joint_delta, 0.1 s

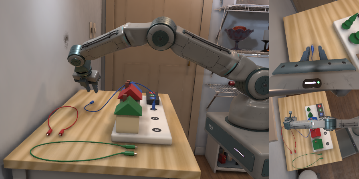R joints 7 61 -24 55 -20 69 -79, 656 -336 78, -23 -58 -78, -92 39 -2, 30. Torso joints 502. Base. Camera 608 735 352, -14 -96 -24, -99 13 5

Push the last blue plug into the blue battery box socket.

R491561482460471499517500 B500500500
